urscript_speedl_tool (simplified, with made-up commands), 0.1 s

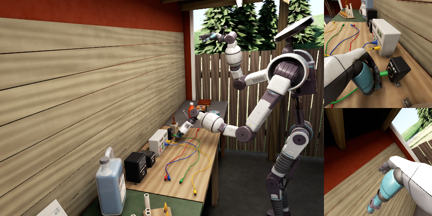R 365 -11 2071, -98 20 3, -2 -25 97, 119, tips 21 -14 152, 30 130 154, 6 130 155. L 77 774 1717, -48 82 31, 36 -14 92, 0, tips 24 -45 134, 28 -66 136, 9 -54 83. Base. Camera 1599, -2 28 96, 100 7 0

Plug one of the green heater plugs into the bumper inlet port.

right: speedl(in_tool([0.000, 0.000, 0.000, 0.00, 0.00, 0.00]), a=5)
right: rq_move(0)
right: set_thumb([0.000, 0.000, 0.000])
right: set_index([0.000, 0.000, 0.000])
right: set_middle([0.000, 0.000, 0.000])
left: speedl(in_tool([0.015, 0.019, -0.025, 0.08, -0.32, -0.13]), a=5)
left: rq_move(255)
left: set_thumb([0.000, 0.000, 0.000])
left: set_index([0.000, 0.000, 0.000])
left: set_middle([0.000, 0.000, 0.000])
set_base([0.000, 0.000, 0.00])
